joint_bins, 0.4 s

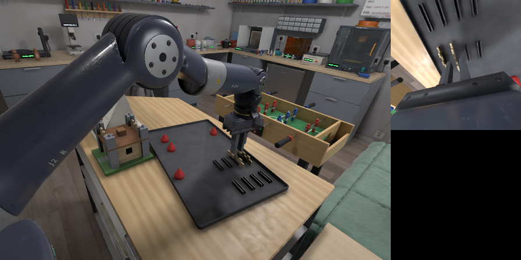R joints -5 66 36 0 79 -74, 701 59 58, -1 0 -100, -98 18 1, 17. Torso joints 444. Base. Camera 238 -267 429, 56 66 -50, 78 -62 6

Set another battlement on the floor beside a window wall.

128 128 128 128 127 128 40 128 128 128 128
